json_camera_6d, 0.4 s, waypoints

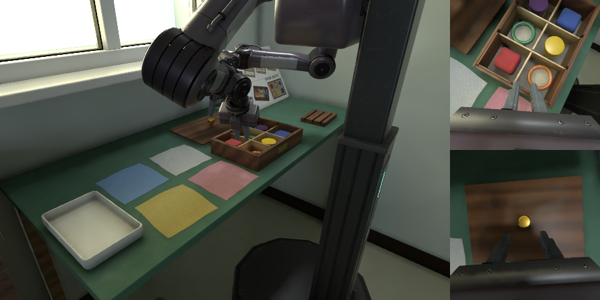R -35 -158 1189, -21 77 61, 68 -33 66, 55. L 54 -46 933, 13 60 79, 96 13 -25, 19. Base. Camera 482, 0 -89 -45
{"right": {"position": [-0.035, -0.158, 1.189], "rotation": [-0.706, -0.549, 0.448, 0.676, -0.334, 0.657], "gripper": 0.055}, "left": {"position": [0.054, -0.046, 0.933], "rotation": [0.252, -0.789, 0.560, 0.959, 0.126, -0.254], "gripper": 0.019}, "base": [0.000, 0.000, 0.000]}

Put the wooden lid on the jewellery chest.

{"right": {"position": [-0.035, -0.158, 1.189], "rotation": [-0.706, -0.548, 0.448, 0.676, -0.334, 0.657], "gripper": 0.055}, "left": {"position": [0.004, -0.037, 0.878], "rotation": [0.327, -0.808, 0.490, 0.923, 0.164, -0.347], "gripper": 0.044}, "base": [0.000, 0.000, 0.000]}
